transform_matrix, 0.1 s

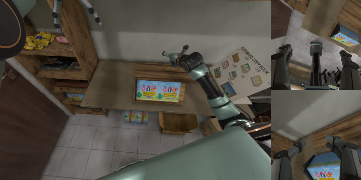R 630 -408 341, 86 -10 -50, -37 -78 -50, 53, tips 0 -36 145, 12 34 146, -12 35 146. L 622 41 588, 0 0 -100, 0 -100 0, 126, tips 0 75 145, 12 -74 147, -12 -74 147. Base. Camera 127 -24 771, 58 -19 -79, -31 -95 0
right matrix: 0.340 -0.372 0.864 0.630 -0.614 -0.783 -0.095 -0.408 0.712 -0.498 -0.495 0.341; gripper: 0.053; thumb: 0.000 -0.036 0.145; index: 0.012 0.034 0.146; middle: -0.012 0.035 0.146
left matrix: 1.000 0.002 -0.004 0.622 0.002 -1.000 0.001 0.041 -0.004 -0.001 -1.000 0.588; gripper: 0.126; thumb: 0.000 0.075 0.145; index: 0.012 -0.074 0.147; middle: -0.012 -0.074 0.147
base: 0.000 0.000 0.000

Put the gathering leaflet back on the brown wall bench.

right matrix: 0.340 -0.372 0.864 0.630 -0.615 -0.783 -0.095 -0.408 0.712 -0.499 -0.495 0.341; index: 0.012 0.033 0.146
left matrix: 1.000 0.002 -0.003 0.622 0.002 -1.000 0.004 0.040 -0.003 -0.004 -1.000 0.588
base: -0.018 -0.055 0.007
